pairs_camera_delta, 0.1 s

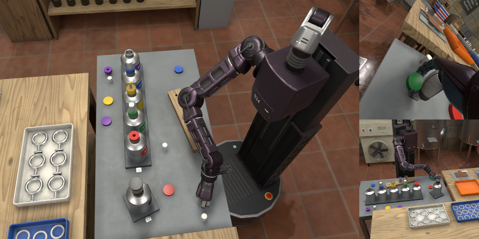R 111 331 1255, -4 53 85, -23 82 -52, 42, tips 13 11 104, 20 66 105, 5 66 105, -8 33 53, -18 33 48. Base. Camera 1250, 4 -53 -85

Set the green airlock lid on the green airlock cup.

position x=+0 y=-12 z=-15 grip=-15 thumb thumb_x=+2 thumb_y=+22 thumb_z=-4 index index_x=-1 index_y=-12 index_z=-2 middle middle_x=+0 middle_y=-12 middle_z=-3 ring ring_x=+0 ring_y=+0 ring_z=-2 little little_x=+1 little_y=+1 little_z=-2
